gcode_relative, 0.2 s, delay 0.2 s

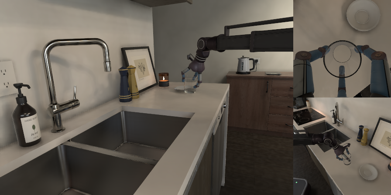R 179 -875 1015, 7 -49 -87, -92 30 -25, 73, tips 0 -44 146, 38 23 146, -40 22 146. Camera 801 169 1232, -30 -92 -25, -95 32 -5

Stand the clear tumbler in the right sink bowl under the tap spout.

G91 G1 X0.0 Y-0.1 Z1.4 A0.0 B0.0 C0.0 S58.3
